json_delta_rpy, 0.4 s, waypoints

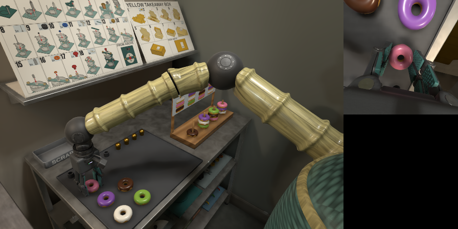R 655 382 28, -1 0 -100, -37 93 1, 50. Base. Camera 30 417 647, 75 -44 -49, -48 -87 4

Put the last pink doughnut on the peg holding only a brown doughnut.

{"arm": {"position": {"x": 1.3, "y": -12.1, "z": 39.8}, "grip": 0.43}}
